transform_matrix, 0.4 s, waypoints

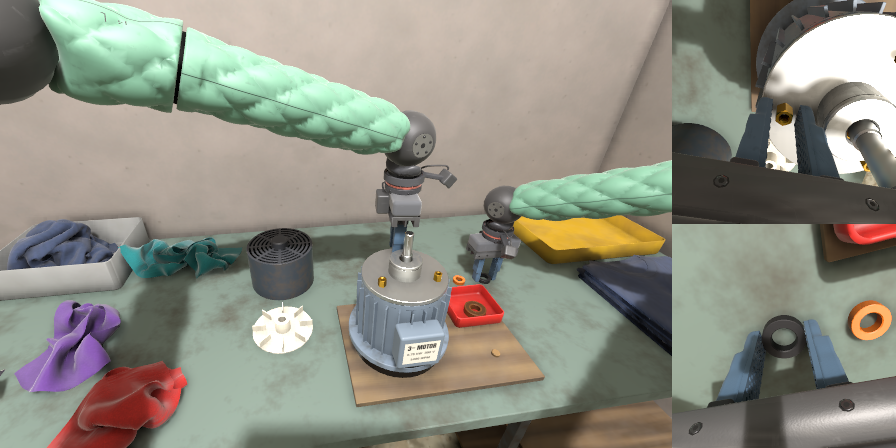R 641 -645 15, 0 0 -100, 23 97 0, 35. L 601 -338 210, 0 0 -100, -93 36 0, 21. Camera 146 -41 568, 81 -31 -50, -36 -93 0
right matrix: -0.974 0.226 -0.002 0.641 0.226 0.974 0.002 -0.645 0.002 0.002 -1.000 0.015; gripper: 0.035
left matrix: -0.365 -0.931 -0.002 0.601 -0.931 0.365 0.004 -0.338 -0.003 0.003 -1.000 0.210; gripper: 0.021

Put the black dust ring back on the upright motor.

right matrix: -0.974 0.226 -0.001 0.641 0.226 0.974 0.001 -0.645 0.001 0.001 -1.000 0.015; gripper: 0.000
left matrix: -0.335 -0.942 -0.003 0.600 -0.942 0.335 0.003 -0.338 -0.002 0.004 -1.000 0.210; gripper: 0.000
